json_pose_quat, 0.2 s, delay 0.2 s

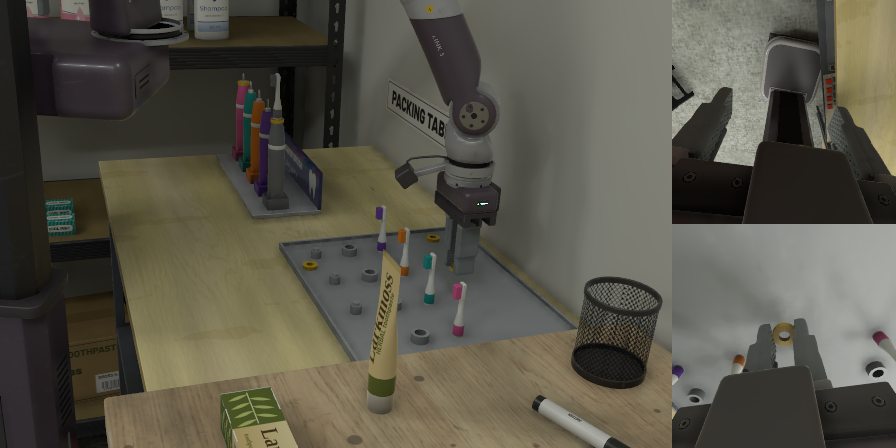R 2 -652 57, 1 -1 -100, -94 -35 0, 20. L 333 102 327, 0 0 -100, 0 -100 0, 94. Base. Camera -1050 -503 549, 92 3 -39, 5 -100 5
{"right": {"position": [0.002, -0.652, 0.057], "rotation": [0.003, 0.823, -0.569, 0.006], "gripper": 0.020}, "left": {"position": [0.333, 0.102, 0.327], "rotation": [0.001, -1.000, 0.000, 0.000], "gripper": 0.094}, "base": [0.000, 0.000, 0.000]}

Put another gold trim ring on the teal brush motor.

{"right": {"position": [0.062, -0.607, 0.108], "rotation": [0.001, 0.823, -0.568, 0.005], "gripper": 0.000}, "left": {"position": [0.334, 0.103, 0.327]}}
